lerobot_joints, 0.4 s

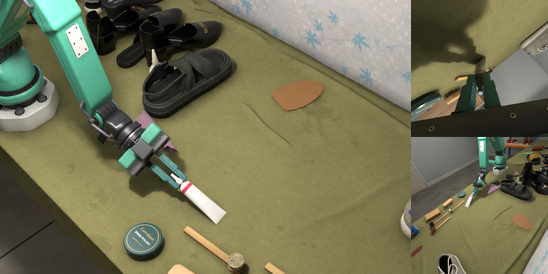R joints -11 36 132 -50 30, 507 96 51, 87 16 -46, 7 89 45, 13. Camera 1246 -366 1065, -56 42 -72, 67 74 -9
{"j1.pos": -10.7, "j2.pos": 35.7, "j3.pos": 132.1, "j4.pos": -50.3, "j5.pos": 30.2, "grip.pos": 11}

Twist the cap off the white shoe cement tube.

{"j1.pos": -10.2, "j2.pos": 35.9, "j3.pos": 132.2, "j4.pos": -50.6, "j5.pos": -23.7, "grip.pos": 0}
